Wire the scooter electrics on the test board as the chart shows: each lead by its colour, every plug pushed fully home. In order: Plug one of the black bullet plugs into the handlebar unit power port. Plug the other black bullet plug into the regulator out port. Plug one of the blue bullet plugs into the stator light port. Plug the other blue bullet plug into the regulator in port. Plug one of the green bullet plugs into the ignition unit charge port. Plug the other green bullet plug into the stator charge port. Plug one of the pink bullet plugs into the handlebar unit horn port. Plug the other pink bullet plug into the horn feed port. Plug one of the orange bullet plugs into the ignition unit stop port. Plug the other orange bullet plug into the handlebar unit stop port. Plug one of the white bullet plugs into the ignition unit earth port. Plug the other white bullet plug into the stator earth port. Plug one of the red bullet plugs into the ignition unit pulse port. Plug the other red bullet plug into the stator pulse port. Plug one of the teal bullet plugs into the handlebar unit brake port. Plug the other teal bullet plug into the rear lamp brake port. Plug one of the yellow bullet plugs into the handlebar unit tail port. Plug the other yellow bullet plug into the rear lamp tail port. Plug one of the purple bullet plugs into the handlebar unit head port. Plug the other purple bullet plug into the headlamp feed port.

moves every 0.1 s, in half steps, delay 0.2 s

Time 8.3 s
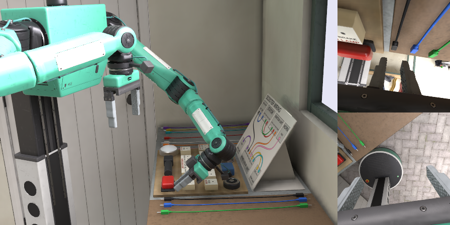C516 R467574507500600500458500409110e395532451 L497655566423564502497500400024e506585645

hold
hold
hold
L486510501500500500494
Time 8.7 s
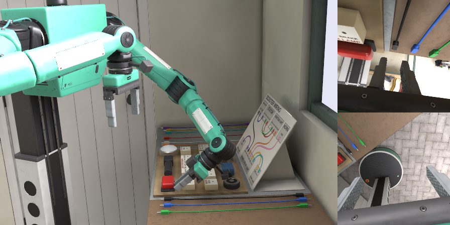C516 R466573508500600500458500409110e395532451 L497655566423564502497500400024e506585645

L473524501
L465534501500498500500
L466534503
L474526504
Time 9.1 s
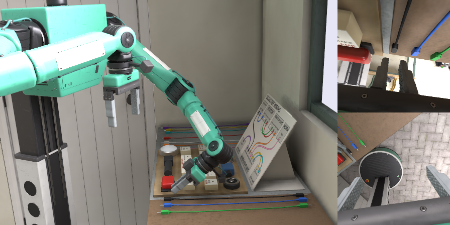C516 R466573508500600500458500409110e395532451 L493658566423564502497500400018e505587645

L488514503
L494506501
hold
hold
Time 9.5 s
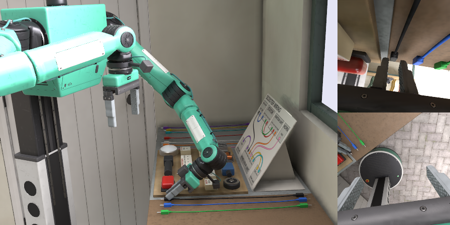C516 R466573508500600500458500409110e395532451 L489664566423564502498500400018e502590645

hold
L499500504e505494495
L499502504
L500504502
L500504502
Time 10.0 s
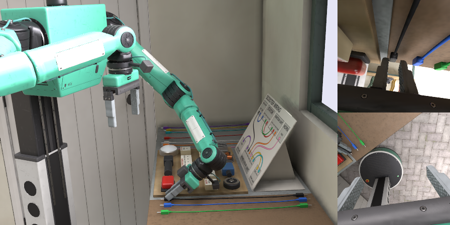C516 R466573508500600500458500409110e395532451 L489664566423564502498500400018e503589645

L499504502
L499504502
L499504502
L499504502
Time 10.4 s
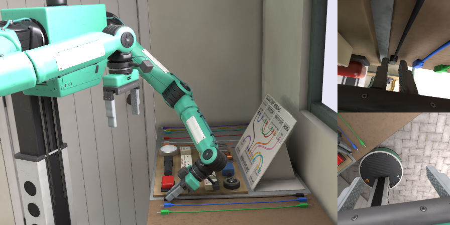C516 R466573508500600500458500409110e395532451 L489665566423564502498500400018e502589644

L499504502
L499504502
L499498502
hold
